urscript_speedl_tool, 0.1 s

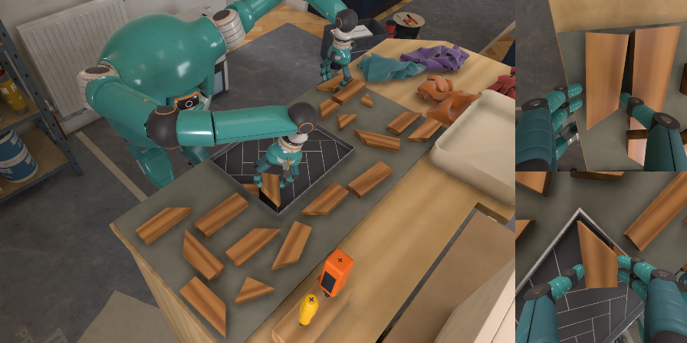R 46 768 630, -26 97 -1, -97 -26 -2, 44, tips 0 -31 145, 12 30 147, -12 30 147. L 295 802 1148, 0 100 1, 62 1 -78, 53, tips 0 35 146, 12 -35 147, -12 -35 147. Base. Camera 841, 1 76 66, 100 -1 0

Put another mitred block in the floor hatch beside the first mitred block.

speedl(in_tool([0.000, 0.000, 0.000, 0.00, 0.00, 0.00]), a=5) # right
rq_move(196) # right
set_thumb([0.000, 0.000, 0.000]) # right
set_index([0.000, 0.000, 0.000]) # right
set_middle([0.000, 0.000, 0.000]) # right
speedl(in_tool([-0.003, -0.012, 0.005, 0.00, 0.00, 0.00]), a=5) # left
rq_move(147) # left
set_thumb([0.000, 0.000, 0.000]) # left
set_index([0.000, 0.000, 0.000]) # left
set_middle([0.000, 0.000, 0.000]) # left
set_base([0.000, 0.000, 0.00])
